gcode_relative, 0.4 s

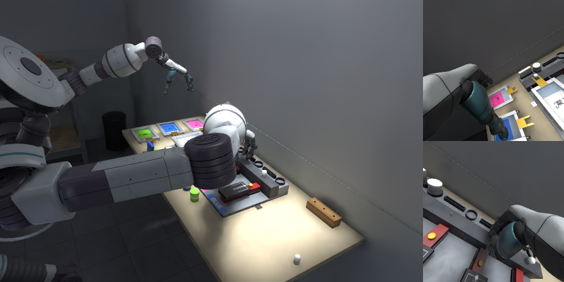R 902 -41 955, 0 0 -100, 100 -1 0, 27, tips 24 36 153, 34 80 154, 10 88 157. L 824 437 1122, 0 0 -100, -100 0 0, 119, tips 22 14 152, 30 -130 154, 6 -130 154. Base. Camera 186 -934 1616, 47 75 -46, 86 -51 4

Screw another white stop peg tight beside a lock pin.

T1 G91 G1 X32.2 Y-2.3 Z-0.1 A0.0 B0.0 C0.0 S23.4
T1 M100 (thumb) -0.9 0.2 0.1
T1 M100 (index) -1.0 -0.1 0.6
T1 M100 (middle) 0.2 -0.9 0.3
M100 (base) -0.1 -0.9 -0.3
